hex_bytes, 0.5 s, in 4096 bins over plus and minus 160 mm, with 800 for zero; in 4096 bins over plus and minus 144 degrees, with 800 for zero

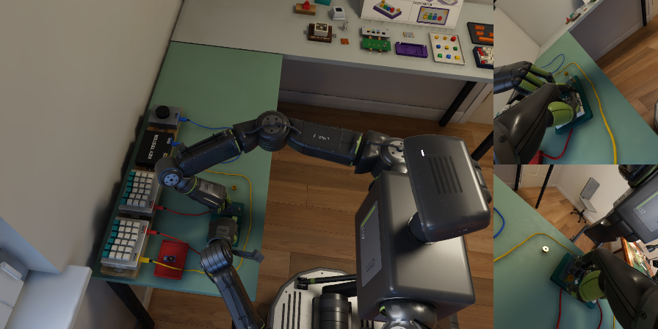R -48 1089 563, 6 100 -3, 100 -7 -5, 19, tips 15 30 124, 24 63 126, 6 64 125, -10 40 66, -21 39 60. L -6 1128 468, 1 99 11, -8 11 -99, 0, tips 33 -78 94, 28 -111 121, 6 -40 64, -10 -38 59, -22 -38 55. Base. Camera 1140, 4 84 55, 100 -4 0

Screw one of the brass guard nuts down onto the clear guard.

80D8008038048027ECFFF80D86C7DA7F87D67E18007D97E58008007D480A8017D98027FE7FF800800800FFF8008008007F8812801800800800800800800800800800800800800
